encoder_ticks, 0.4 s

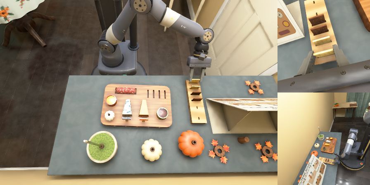R joints -75 39 68 -44 69 91, 339 500 61, 66 -1 -75, -2 -100 0, 46. Torso joints 256. Base. Camera 724 166 734, -41 3 -91, 1 100 2
1192,2489,2819,1553,2828,3086,46,256,0,0,2048

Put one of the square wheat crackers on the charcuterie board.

1216,2409,2846,1577,2781,2943,45,256,0,0,2048
